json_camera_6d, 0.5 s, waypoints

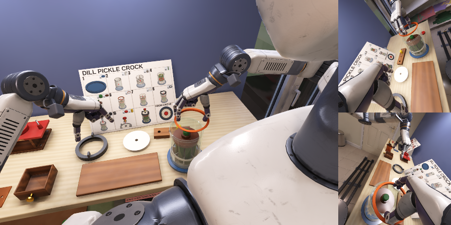R 79 16 625, -3 86 51, -100 -6 4, 74, tips 16 5 124, 24 94 125, 7 93 125, -10 40 66, -21 39 60. L -236 51 587, 2 77 64, -70 46 -54, 71, tips 16 12 123, 15 -105 124, 6 -44 74, -10 -40 66, -21 -39 60. Base. Camera 621, -2 -78 -63
{"right": {"position": [0.079, 0.016, 0.625], "rotation": [-0.069, 0.506, -0.860, -0.997, -0.061, 0.044], "gripper": 0.074, "thumb": [0.016, 0.005, 0.124], "index": [0.024, 0.094, 0.125], "middle": [0.007, 0.093, 0.125], "ring": [-0.010, 0.040, 0.066], "little": [-0.021, 0.039, 0.060]}, "left": {"position": [-0.236, 0.051, 0.587], "rotation": [0.711, 0.435, -0.552, -0.703, 0.464, -0.540], "gripper": 0.071, "thumb": [0.016, 0.012, 0.123], "index": [0.015, -0.105, 0.124], "middle": [0.006, -0.044, 0.074], "ring": [-0.010, -0.040, 0.066], "little": [-0.021, -0.039, 0.060]}, "base": [0.000, 0.000, 0.000]}

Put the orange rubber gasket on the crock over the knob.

{"right": {"position": [0.060, 0.031, 0.623], "rotation": [-0.068, 0.499, -0.864, -0.997, -0.071, 0.038], "gripper": 0.096, "thumb": [0.018, -0.012, 0.121], "index": [0.023, 0.094, 0.126], "middle": [0.006, 0.111, 0.123], "ring": [-0.010, 0.040, 0.066], "little": [-0.021, 0.039, 0.060]}, "left": {"position": [-0.235, 0.051, 0.587], "rotation": [0.711, 0.435, -0.552, -0.702, 0.465, -0.539], "gripper": 0.071, "thumb": [0.016, 0.012, 0.123], "index": [0.016, -0.106, 0.124], "middle": [0.006, -0.043, 0.074], "ring": [-0.010, -0.040, 0.066], "little": [-0.021, -0.039, 0.060]}, "base": [0.000, 0.000, 0.000]}
